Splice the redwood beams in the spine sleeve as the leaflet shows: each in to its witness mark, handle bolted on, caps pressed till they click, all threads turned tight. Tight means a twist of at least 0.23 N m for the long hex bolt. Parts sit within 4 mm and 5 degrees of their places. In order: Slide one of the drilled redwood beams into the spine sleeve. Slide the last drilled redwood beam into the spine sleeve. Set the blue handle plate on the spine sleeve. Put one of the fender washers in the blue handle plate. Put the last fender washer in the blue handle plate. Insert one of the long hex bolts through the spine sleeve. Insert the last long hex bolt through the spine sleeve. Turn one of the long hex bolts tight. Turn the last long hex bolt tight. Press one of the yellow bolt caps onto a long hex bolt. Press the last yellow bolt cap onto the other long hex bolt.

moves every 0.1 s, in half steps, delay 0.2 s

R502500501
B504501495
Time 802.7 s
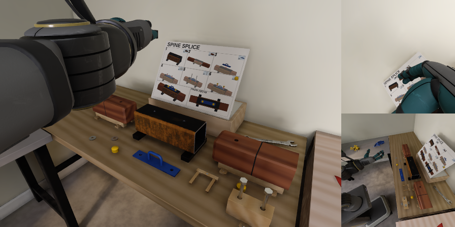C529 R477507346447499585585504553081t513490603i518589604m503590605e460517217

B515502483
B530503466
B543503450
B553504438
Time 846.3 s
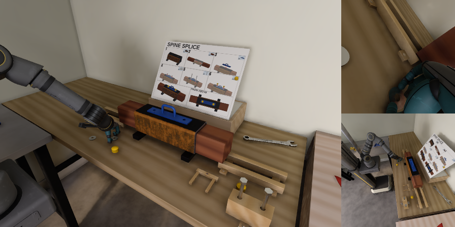C529 R433631431500600500524500597016t514519590i514558591m505537562e378530381

Rm500500497
hold
Rm500500497
hold
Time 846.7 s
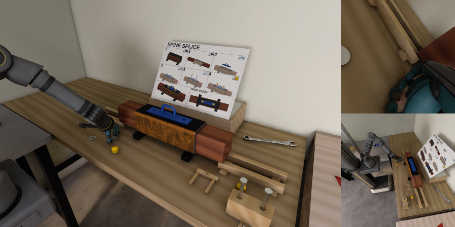C529 R433631431500600500524500597015t514520590i514558591m505537558e378530381

R503496499
R503486499m500500498
R503474499
R501466498
R500454500
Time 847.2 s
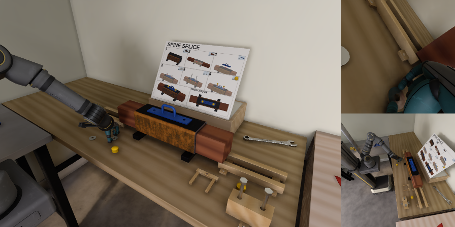C529 R433631431500600500524500597015t514520590i514558591m505537555e378530381

R500438500500498500500e485472467
R502414501500496500500
R506388500
R526376503500496500500
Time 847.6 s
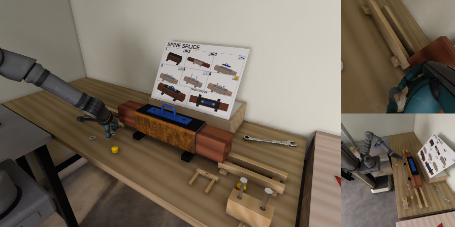C529 R433623431500600500524500597015t514520590i514558591m505537554e377526377

R559378507500494500500
R597400515500494500500
R627430520500494500500
R645456522500494500500
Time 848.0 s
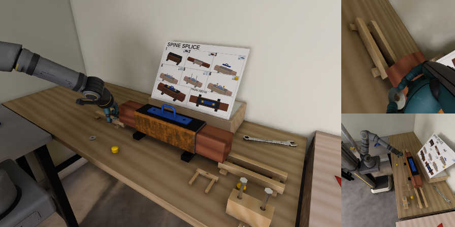C529 R438604431500600500521500598015t514520590i514558591m505537554e375521369

R653472525
R649480523500494500500
R639482522
R615492517502496501500t501503499i501495499
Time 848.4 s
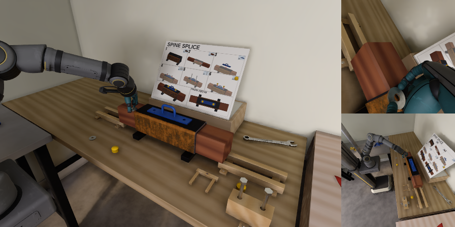C529 R461596435500600500518500598015t514520590i514558591m505537554e387529378

R583508512
R550516508
R526512505
hold
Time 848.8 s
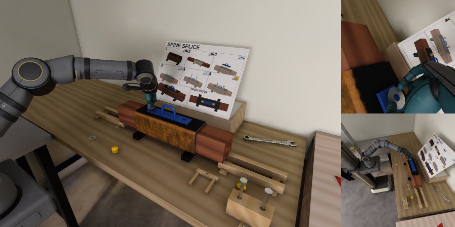C529 R479595438499600500516501599015t515520590i514558592m505537554e404542382

hold
R500500500
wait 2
R496506499
R494512500
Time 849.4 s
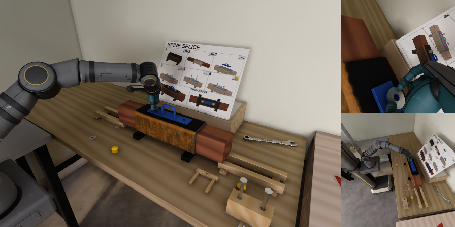C529 R481596438500600500516500599015t515520591i514558592m505537554e407545382

R494516500
R496514500
hold
Rt499503499
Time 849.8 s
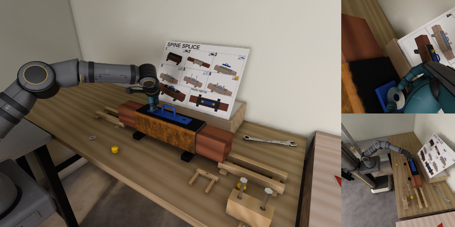C529 R480598438500600500516500599015t515520591i514558592m505537554e407544382

hold
hold
Rt499502499i500498499
R502496501t501500500i500499500
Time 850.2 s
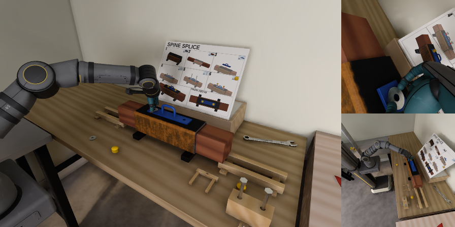C529 R480599438500600501516500599015t514520591i514558592m505537554e406544383

R502482501t500499500i500501500
R500464500500498500500t500498500i500502500
R488452498500494500500t500497500i500503500
R472454496500488500500t499496500i499505500m500500504
R436480493500474500500m500500505
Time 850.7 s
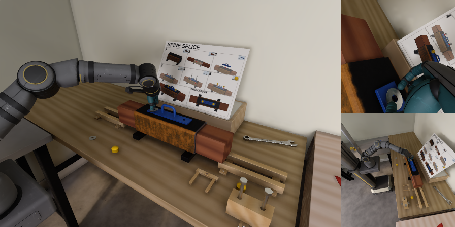C529 R480597438500600500516500599016t515519591i514558592m505537554e406544382

R401512491500462500500m500500505
R372536489500450500500m500500505
R356550487500444500500
R349554487500442500500
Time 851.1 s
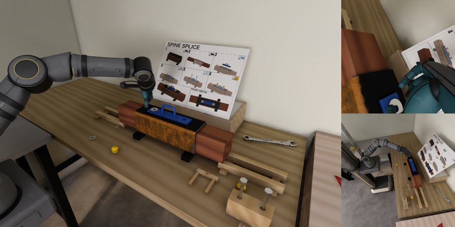C529 R472592437500600500504500600022t514516591i513563592m505537559e402539381

R347556486498440499500
R347556486497440501500
R347556486497440501500
R347556486499440502500
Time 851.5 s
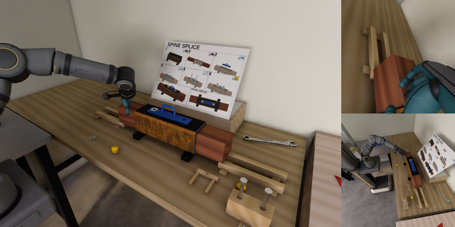C529 R448600436501600501474499597022t514515591i513563592m505537562e390531379

R349556487499442502500
R366560487500446500500
R388566490500454500500
R426568492499470502500
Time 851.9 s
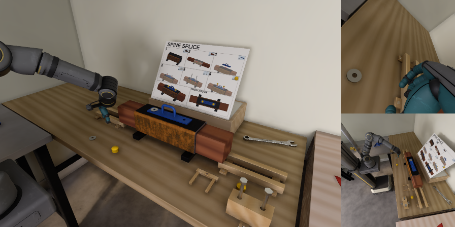C529 R424610434500600500444500583022t514515591i513563592m505537562e383526376

R461564496
R484546496
hold
hold
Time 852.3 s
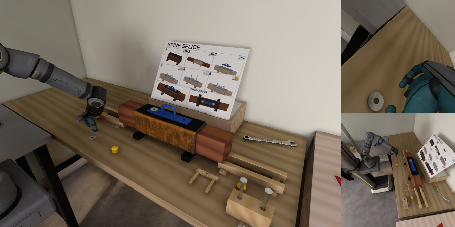C529 R409620433500600500428500570022t514515591i513563592m505537562e380527378

hold
hold
R503516499
R501532496e499516519
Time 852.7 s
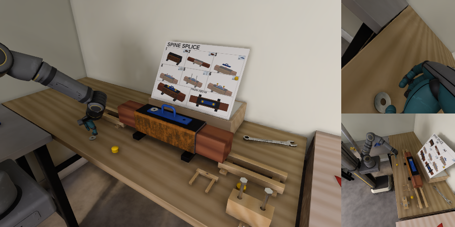C529 R408624432500600500428500569022t514515591i513563592m505537562e380529379

R502540494
R500536496
R501528496
R501522498
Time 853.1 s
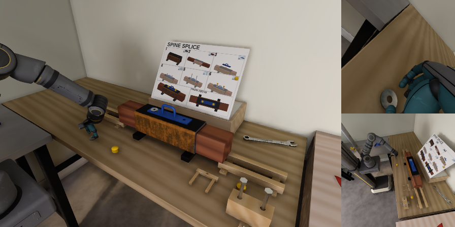C529 R408628432500600500428500569022t514515591i513563592m505537562e381530381

R500514500
hold
hold
hold
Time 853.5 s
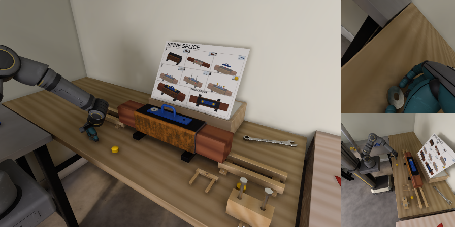C529 R408631432500600500428500570022t514515591i514563591m505537562e381532383

Rt500505500i500496501
hold
Ri500495501
Ri501495500
R503504497t500498500i500499500
Rt500500499i500498499m500500499
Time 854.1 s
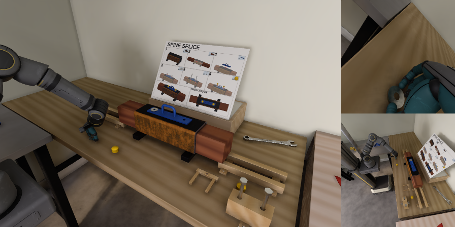C529 R408631432500600500428499570017t514519591i514560591m505537562e381532383

Rt500502499i500497499m500500497
Rt500503499
Ri500497500m500500497
Rm500500497
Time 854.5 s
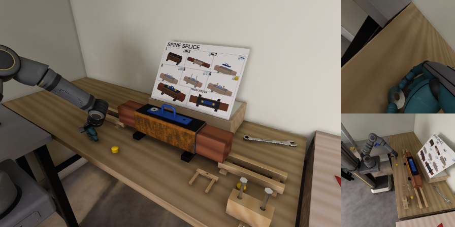C529 R408631432500600500428499570017t514519590i514559590m505537561e381532383

hold
Rm500500497
hold
hold
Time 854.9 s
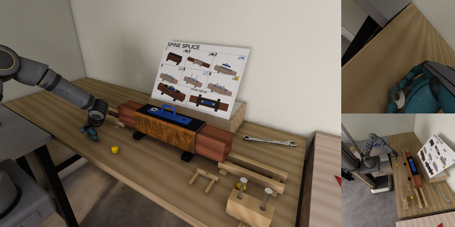C529 R408631432500600500428499570016t514519590i514559591m505537557e381532383

R503490499
R503478499
R501464498t501503499i501495499m500501499
R500454500
R500438500
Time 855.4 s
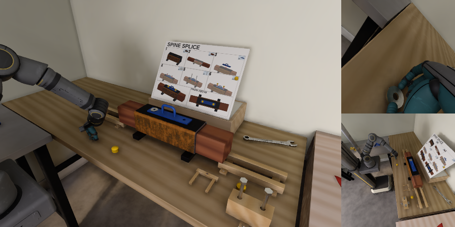C529 R408630431500600500428500569016t514520590i514559591m505537555e381532383

R502428501t500503500i500497499
R501440498t500502500i500498500
Rt500500501i500500501m500499508
Rt500503501i500497502
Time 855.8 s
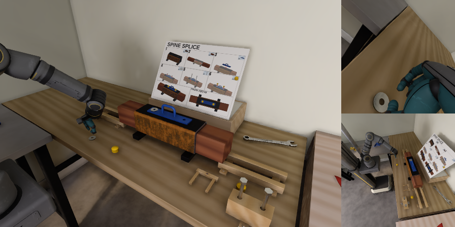C529 R408620432500600500428500569011t514523589i515554590m505538554e380528378

R502496501t500503501i500497501
Rt500504501i500496501
Rt500504500i501495500
Ri501495500
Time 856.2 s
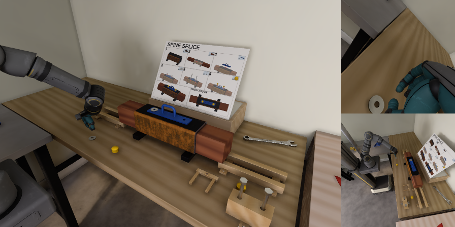C529 R408617431500600500428500569007t514525591i515552592m505537562e379526376

Ri501495500
Rt500502500i500495500
Rt500503500i500495499
R500502500t500499500i499504500
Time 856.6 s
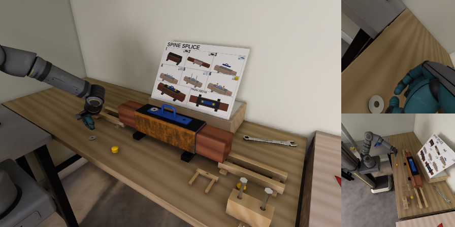C529 R408617432500600500428500569000t515529590i516546592m505537562e379526376

R502520501t500493500i499512500
R505542504t499487500i498518500
R505542504t499488501i498515500
Rt499491501
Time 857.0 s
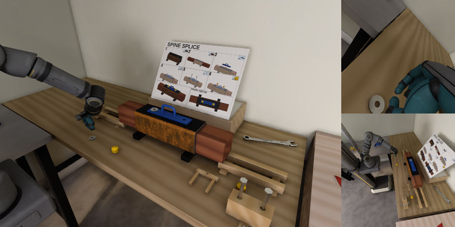C529 R408619432500600500428500569005t514526591i515551592m505537562e379526376

Rt499496500
R501502498t500498499
hold
hold
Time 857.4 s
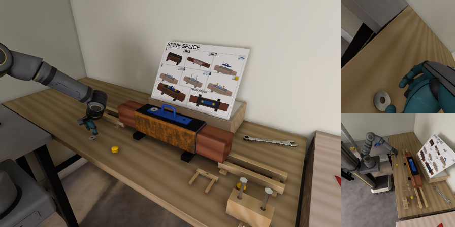C529 R409623432500600500428500569022t513516591i513563592m505537562e380529379

R499516497
R497532497
R498542495
R498538495
R499530497
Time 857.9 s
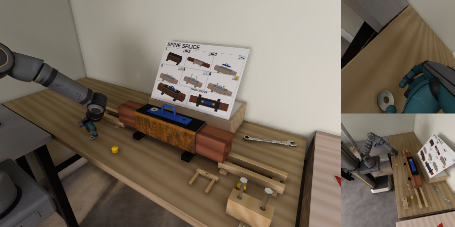C529 R408626432500600500428500569022t514516590i513563592m505537562e380529380

R499524497
R501516498
hold
hold
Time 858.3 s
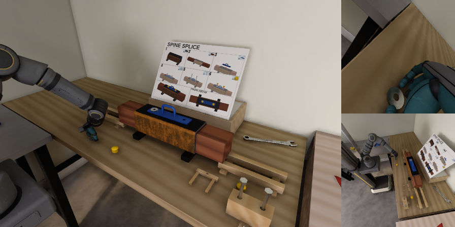C529 R408631431500600500428500569022t514516590i513563592m505537562e381532382

hold
Rt501505500i501495500
hold
hold
Ri500496501
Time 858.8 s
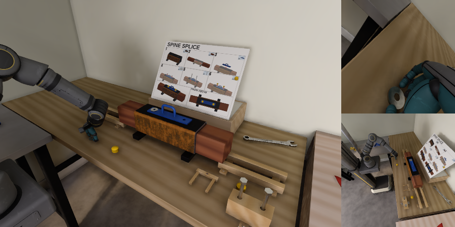C529 R408631431499600501428499570020t514517590i514562591m505537562e382532383

Ri500498501
Rt500499500i500499500
Rt499501499i500497499m500500497
hold
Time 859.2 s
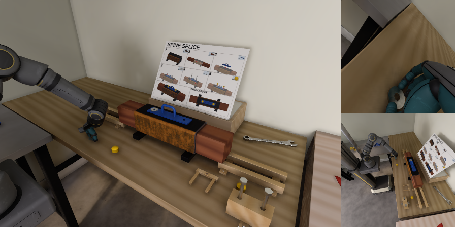C529 R408631431500600500428499570016t514519590i514559591m505537562e382532383

Rt500503500i501496500
Rm500500497
hold
Rm500500497
hold
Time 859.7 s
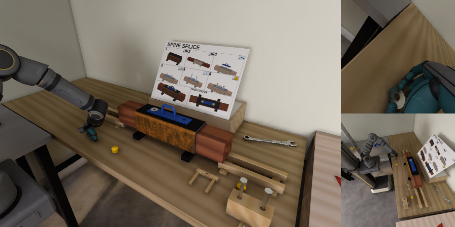C529 R408631431500600500428499570016t514520590i515558591m505537558e382532383

Ri500496499m500500497
R501502498
R501492498
R503480499
R503466499
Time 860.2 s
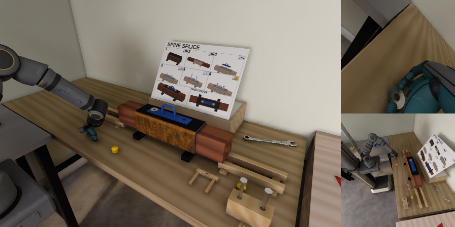C529 R408631431500600500428500570016t514520590i514558591m505537555e382532383

R502452501t500504499i501496499
R500436500
R500426500
R501440498
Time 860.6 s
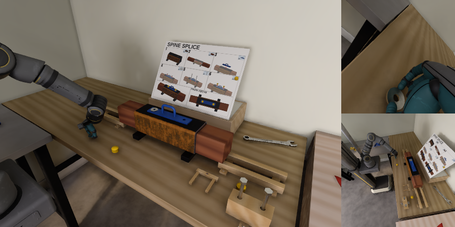C529 R408626431500600500428500569015t514520591i514557591m505537554e381530380

hold
hold
hold
hold
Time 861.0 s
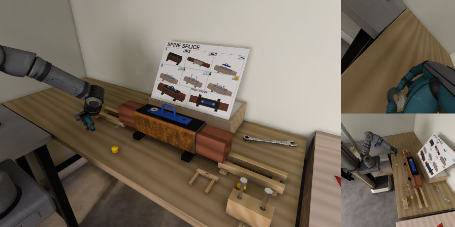C529 R408617431500600500428500569015t514520591i515557591m505537554e379525375

B500499500
B501493500
B504480500
B507465500
B509453500
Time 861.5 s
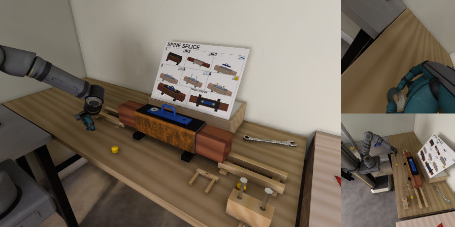C529 R408617431500600500428500569015t514520591i515557591m505537554e380525375

B511444500
B512439500
B512439500
B511442500
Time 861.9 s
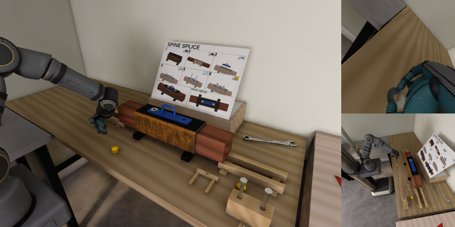C529 R425617424500600500428500570015t514520591i515557591m505537554e397525368

B510449500
B508460500
B505474500
B502488500
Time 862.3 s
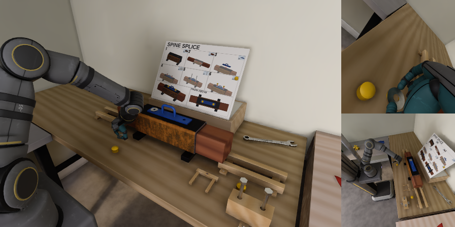C529 R449617414500600500428500569015t514520591i515557591m505537554e420525358

hold
hold
hold
hold
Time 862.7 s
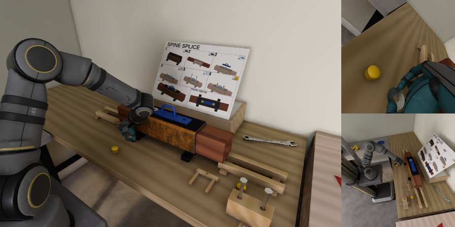C529 R455617411500600500428500569015t514520591i515557591m505537554e426525355

R503470499500508500500
R500440500500514500500
R500400500500524500500
R502374501500530500500
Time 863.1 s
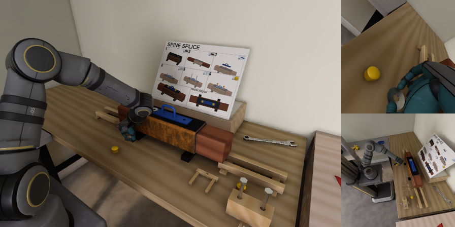C529 R455617411500600500429500570015t514520591i515557591m505537554e426525355

R513354500500538500500
R527350502500544500500
R564372505500548500500
R601404510499550502500
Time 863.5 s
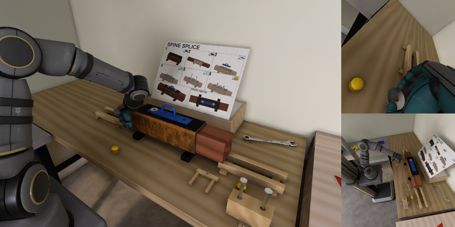C529 R455599411500600500440500580015t514520591i515557591m505537554e424518342

R636444514499548502500
R654474517500544500500
R662492518500542500500
R664500518501542498500
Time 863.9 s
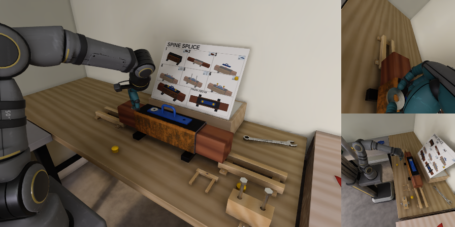C529 R468581412500600500463500593015t514520591i515557591m505537554e425516338

R664508518501542498500
R656520516501544498500
R627550513502544501500
R591578508502542501500
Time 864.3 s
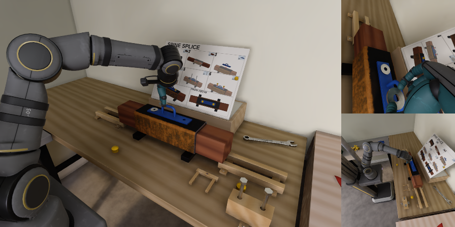C529 R494580415500600499486501599015t514520591i515557591m505537554e433524352

R552588504503534499500
R523580502501526498500
R509552499
R500528500
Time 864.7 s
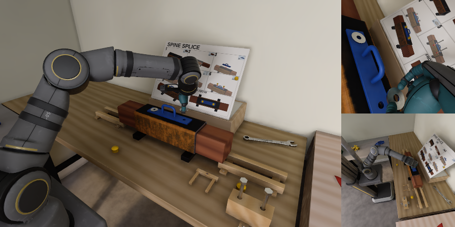C529 R511590417499600500509500600015t514520591i515557591m505537554e441532359

hold
R500502500
hold
hold
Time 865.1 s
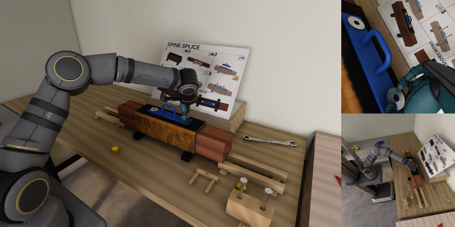C529 R512596417500600500516500599015t514520591i515557591m505537554e441533360

R497506501
R492512504
R492516504
R495514502
hold
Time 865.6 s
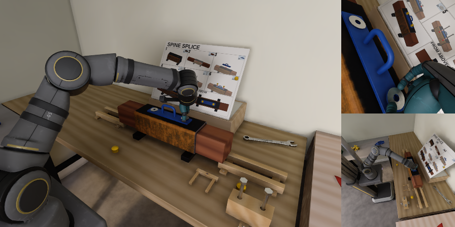C529 R511597417500600500516500599015t514520591i515557591m505537554e441533360

hold
hold
Rt501502499i500498499
R500498500t500500501i500499500
R500482500t500499500i500501500
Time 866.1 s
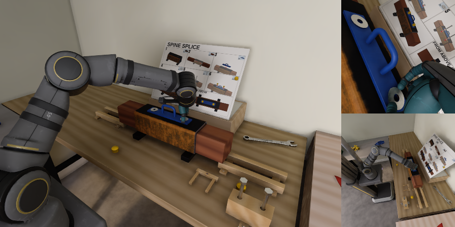C529 R511599418500600500516500599015t514520591i515558591m505537554e440533361

R501464496t500498500i500502500
R507446486500506500500t500497500i500503500
R517444466500512500500t499496500i499505500m500500504
R535458430500526500500m500500505
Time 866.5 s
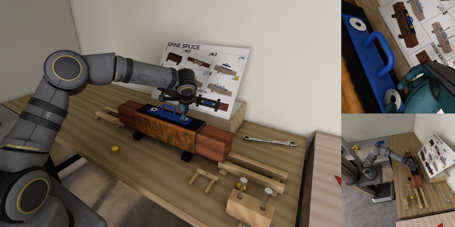C529 R511595417500600500516500599017t514519591i515559591m505537554e440533360

R550480395500538500500m500499506
R562496367500548500500m500500504
R570502353500552500500m500500503
R572504347500554500500
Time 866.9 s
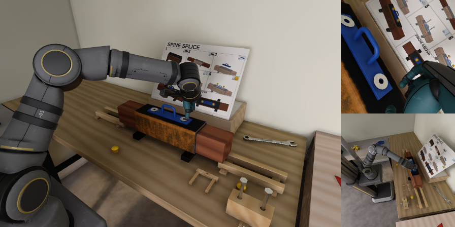C529 R516589406500600500530500595022t513515591i514563591m505536560e439529356

R572506347500554500500
R572506347500554500500m500500501
R572506347498554499500
R572506347498556499500
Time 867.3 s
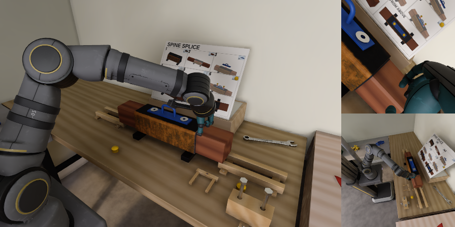C529 R527590382500600501557499582022t513515591i514563591m505537562e439525351

R572506347498556499500
R568504357500552500500
R561506369500546500500
R547518402500536500500
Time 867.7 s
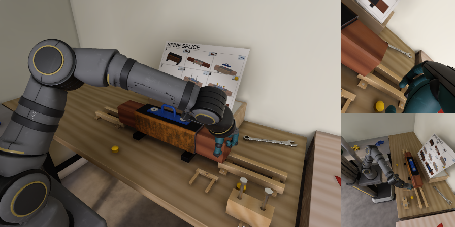C529 R539591357500600500579500561022t513515591i514563591m505536562e444525349

R531530435498524499500
R517526466
R507516486
R502506494500502500500
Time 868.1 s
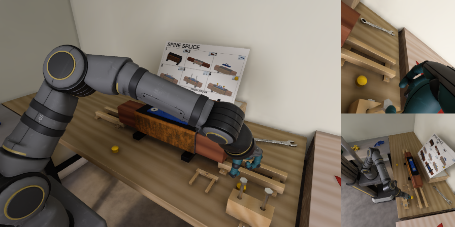C529 R546594342500600500589500545022t513515591i514563591m505536562e451528348

R500502500
hold
hold
hold
R499516502t500503499i500497500
